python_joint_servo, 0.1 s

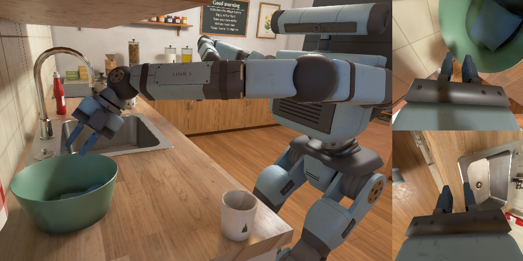R joints 128 66 -123 141 -108 54 -9, 451 -249 189, 52 29 -80, 85 -9 52, 26. L joints 97 5 -106 44 72 -59 -48, 910 100 172, 65 12 -75, -76 15 -63, 23. Torso joints 283. Camera 898 666 396, -42 -85 -33, -90 43 4
right.servo_j([2.226, 1.150, -2.151, 2.455, -1.882, 0.943, -0.149])
right.gripper.move(0.026)
left.servo_j([1.695, 0.089, -1.856, 0.763, 1.257, -1.027, -0.837])
left.gripper.move(0.023)
torso.move(0.283)

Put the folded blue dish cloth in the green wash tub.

left.servo_j([1.723, 0.090, -1.915, 0.800, 1.121, -1.001, -0.683])
